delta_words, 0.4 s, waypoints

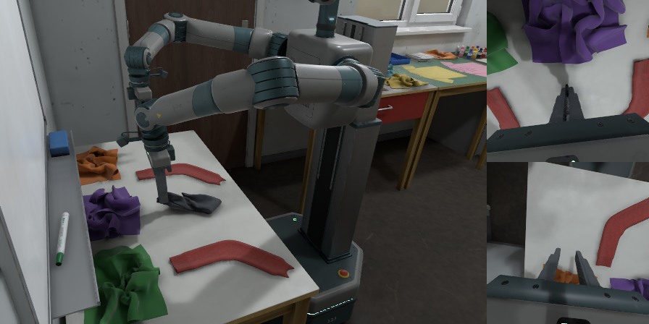R -329 585 1239, 0 100 0, 43 0 -90, 38. L -202 640 900, 5 100 1, -37 1 93, 7. Base. Camera 1469, 2 49 87, 100 -5 0

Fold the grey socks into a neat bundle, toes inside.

R right 0 L right 12 up 18 away 5 tipnear 4 cw 1 tipleft 13 close 1 B500500500
